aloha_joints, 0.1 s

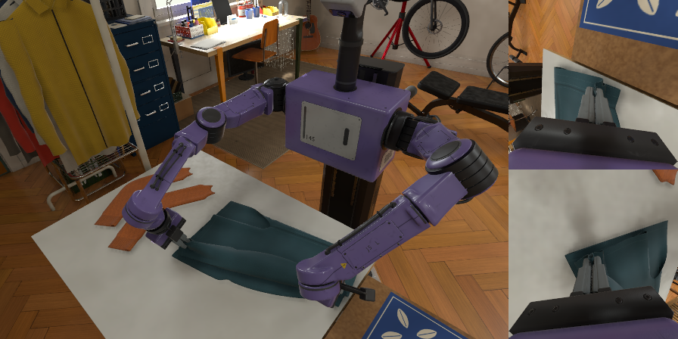R joints 92 12 66 35 -19 -123 -31, 600 -188 844, -38 1 -93, -92 -7 37, 7. L joints 117 29 34 86 -7 -101 -27, 442 234 839, -56 0 -83, 82 7 -56, 6. Torso joints 681. Base. Camera 904 400 1567, -58 -54 -60, -65 76 -5
[2.048, 0.499, 0.589, 1.505, -0.124, -1.764, -0.478, 0.06, 1.606, 0.211, 1.154, 0.613, -0.325, -2.142, -0.540, 0.07, 0.681, 0.000, 0.000, 0.000]

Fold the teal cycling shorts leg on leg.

[2.024, 0.483, 0.587, 1.485, -0.124, -1.762, -0.481, 0.08, 1.571, 0.175, 1.147, 0.543, -0.338, -2.129, -0.578, 0.06, 0.681, 0.000, 0.000, 0.000]
